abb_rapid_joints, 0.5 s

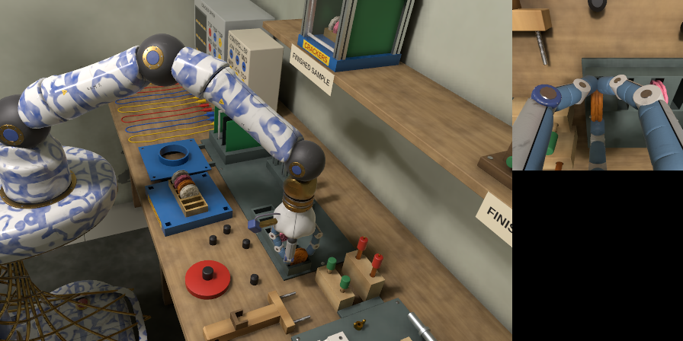R joints 20 57 -32 67 29 63 -113, 531 -351 50, -1 0 -100, 50 87 0, 31, tips 0 -8 147, 6 4 146, -48 28 148. Torso joints 471. Base. Camera 168 -888 737, 36 72 -59, 91 -40 7
MoveAbsJ [20.1,57.3,-31.5,67.3,29.5,63.3,-113.0], vmax, fine, tool0;
g_MoveTo 31.0;
Set_thumb [0.0,-8.1,147.1];
Set_index [6.2,3.9,145.8];
Set_middle [-47.8,27.5,148.0];
Set_torso [470.8];
Set_base [0.0,0.0,0.0];

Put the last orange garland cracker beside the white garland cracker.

MoveAbsJ [13.0,45.1,-34.7,81.7,27.2,61.8,-113.4], vmax, fine, tool0;
g_MoveTo 16.5;
Set_thumb [0.0,-7.9,146.2];
Set_index [1.5,2.5,143.9];
Set_middle [-43.4,24.9,148.0];
Set_base [0.1,-0.2,0.0];
